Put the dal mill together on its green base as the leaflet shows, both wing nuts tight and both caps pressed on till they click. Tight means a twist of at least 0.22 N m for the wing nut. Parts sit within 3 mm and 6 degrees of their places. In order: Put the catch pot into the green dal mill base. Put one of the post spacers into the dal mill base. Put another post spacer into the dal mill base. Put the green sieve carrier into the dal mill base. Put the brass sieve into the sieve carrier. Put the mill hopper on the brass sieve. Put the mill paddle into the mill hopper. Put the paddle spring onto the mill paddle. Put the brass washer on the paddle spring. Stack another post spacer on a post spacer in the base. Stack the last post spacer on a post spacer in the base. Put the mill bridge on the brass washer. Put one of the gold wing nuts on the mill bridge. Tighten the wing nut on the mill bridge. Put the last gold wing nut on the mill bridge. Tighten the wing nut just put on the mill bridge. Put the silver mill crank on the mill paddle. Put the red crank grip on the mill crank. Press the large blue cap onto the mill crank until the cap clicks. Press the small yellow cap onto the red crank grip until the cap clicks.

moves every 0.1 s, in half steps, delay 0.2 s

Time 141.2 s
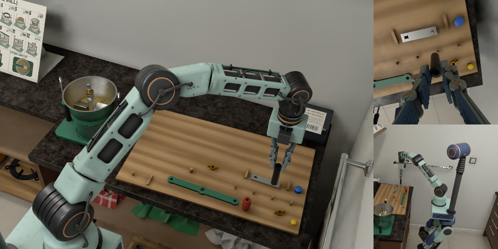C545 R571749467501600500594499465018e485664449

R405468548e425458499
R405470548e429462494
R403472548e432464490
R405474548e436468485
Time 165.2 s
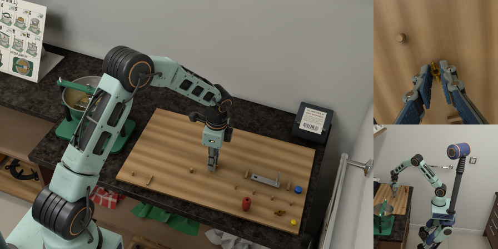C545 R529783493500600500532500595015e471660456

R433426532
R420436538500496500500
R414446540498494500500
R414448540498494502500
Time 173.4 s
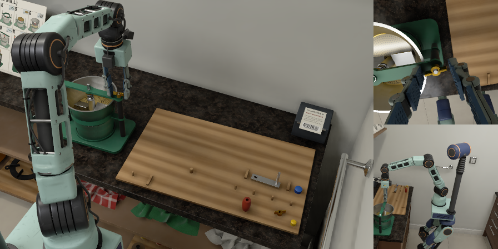C545 R452739529501600499599499484044e427645449

R500498500500392500500e511496495
R500498500500392500500
R498500500500396500460
R500502500500422500460
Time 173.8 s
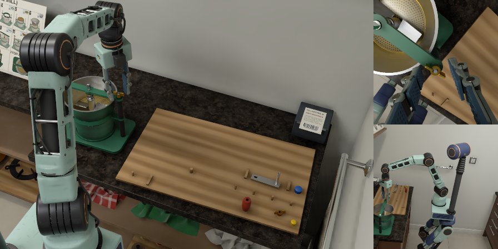C545 R452739529501600500578499563044e431644447

R500500500500452500460
R500500500500482500467
R500500500500510500500
R500500500500550500500
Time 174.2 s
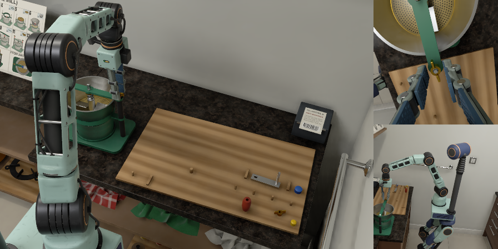C545 R452739529501600501529499596020e433643446

R500500500500586500500
R500500500500600500500
R502500500500604500500
R500500500500604500500e477504507
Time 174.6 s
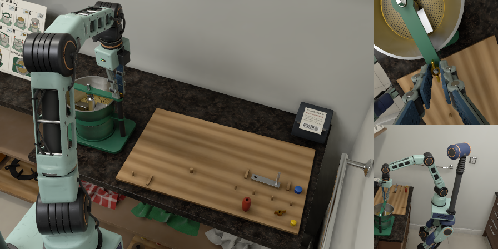C545 R452739529501600500559499581015e432643447

R500500500502602500500
R500500498502602500500
R500500498500604500500
R500500498500604500500
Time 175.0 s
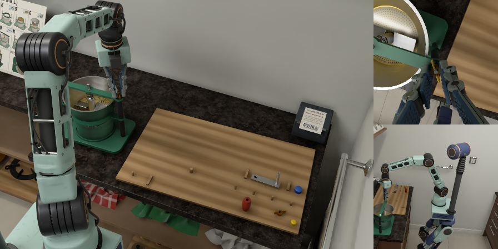C545 R452739529501600499599499515015e428644448

R500500498500602500500
R500500498500602500500e477508507
R500500498500604500500
R500500498500604500500
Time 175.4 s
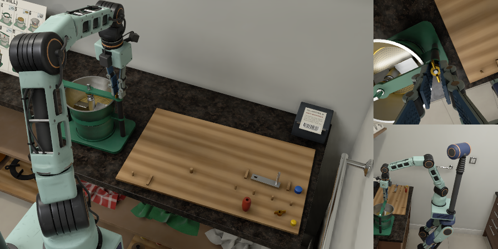C545 R452739529500600499581499441015e424645449

R500500498500602500500
R500500498502602500500e472508505
R500500498502596500500
R500500498500560500500
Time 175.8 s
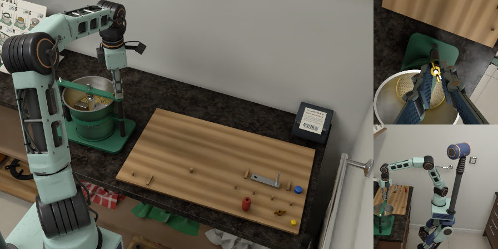C545 R452739529499600499516499401015e420647451

hold
hold
R500500498500500500500
hold
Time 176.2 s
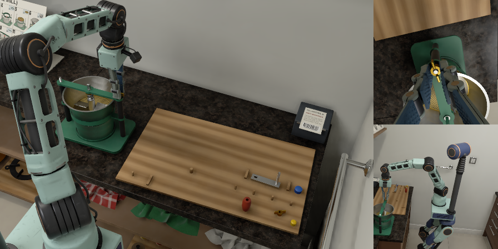C545 R452739529499600500470500405015e416648452

R500500498500498500529
R500500498500492500500
R500500500500478500500
R500500502500444500500
R500500502498408500500
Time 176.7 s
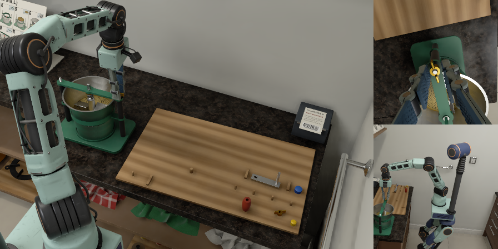C545 R452739529499600500472500404028e416648451

R500500500498394500500
R500500500500390500500
R500500500500388500500
R502498500500390500500e515494494
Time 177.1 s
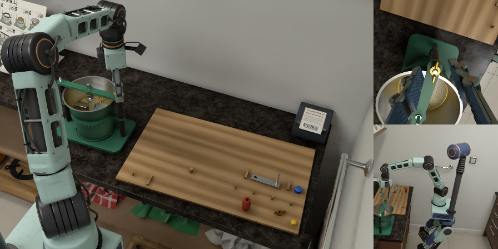C545 R452739529499600499531499405044e421646451

R500500500500392500500
R498500500500390500500
R500500500500390500500
R502500500498390498500
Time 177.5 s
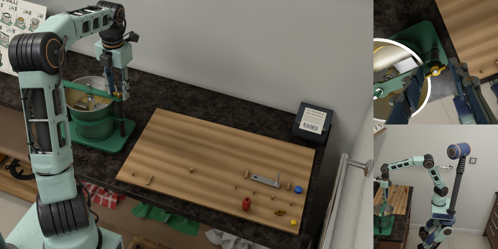C545 R451739529500600499592500460044e425645449

R500500500498392498500
R500498502500392500500
R500500500500390500500
R500500500500394500460e511498495
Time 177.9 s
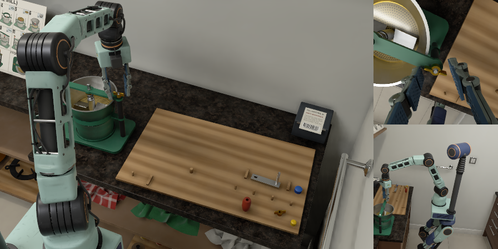C545 R452739529501600499591499541044e430644448

R500500500498420500460
R500500500498452500460
R500500500500484500466
R500500500502512500500
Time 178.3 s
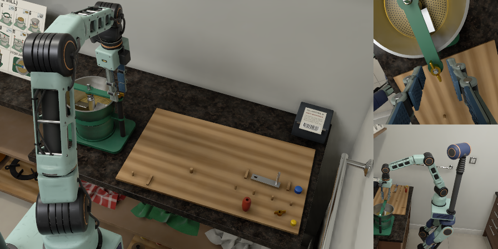C545 R452739529501600500539500592034e433643447

R500500500502550500500
R500500500500584500500
R500500500500600500500
R500500500502602500500
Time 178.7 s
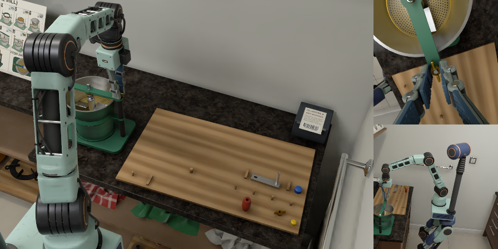C545 R452739529501600500547499588015e433643447

R500500500502602500500
R500500500500604500500
R500500500500604500500e477506509
R500500500500602500500
